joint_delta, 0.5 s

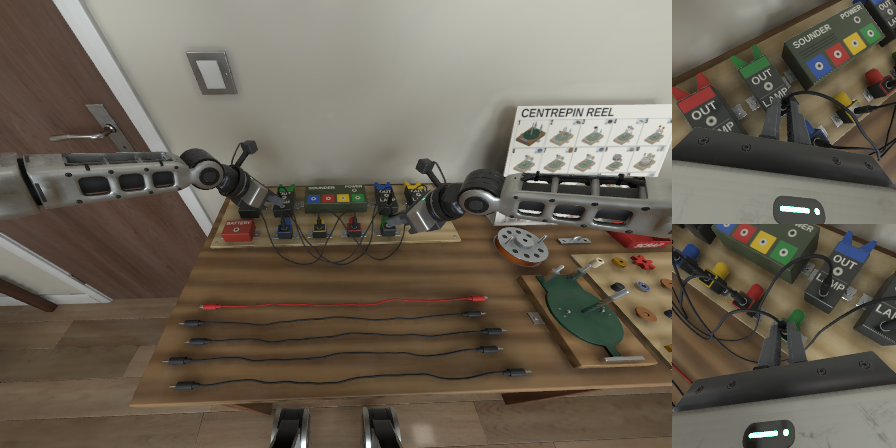R joints 85 54 -107 106 73 -31 12, 506 -146 67, 44 47 -76, 73 -68 0, 11. L joints 88 46 -109 89 88 -30 1, 575 156 71, 47 -44 -76, -69 -73 0, 10. Torso joints 411. Base. Head 0 47. Camera 119 0 464, 68 0 -73, 0 -100 0

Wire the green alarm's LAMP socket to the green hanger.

R497469471465516501491490 L479472494459512486482490 B500500500
